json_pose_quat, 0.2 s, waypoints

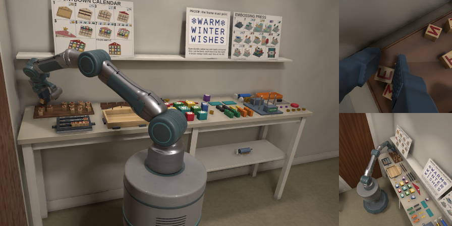R 591 580 65, 55 -4 -84, -49 -83 -28, 23. Base. Camera -867 211 609, 90 -21 -38, -19 -98 9
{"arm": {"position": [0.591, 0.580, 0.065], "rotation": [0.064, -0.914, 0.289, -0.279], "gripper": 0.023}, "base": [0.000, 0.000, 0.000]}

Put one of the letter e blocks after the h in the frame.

{"arm": {"position": [0.560, 0.568, 0.067], "rotation": [0.125, -0.845, 0.475, -0.211], "gripper": 0.019}}
